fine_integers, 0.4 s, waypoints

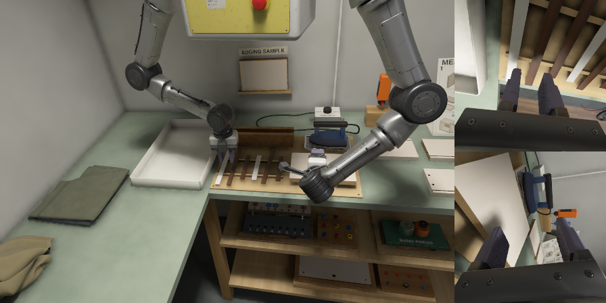R 28 -183 114, 94 18 -29, 28 4 96, 70. L 10 140 86, 0 0 -100, 28 -96 0, 28. Base. Camera -798 -334 778, 70 41 -58, 42 -90 -13
2795,-18320,11361,13169,15703,11799,7000,958,14017,8639,-31087,-4369,25,2770,0,0,0

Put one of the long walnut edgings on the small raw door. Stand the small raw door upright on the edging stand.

1296,-20784,6561,12467,15415,12397,7000,-1798,11408,7439,-31185,-3801,41,2770,-16,1,-1
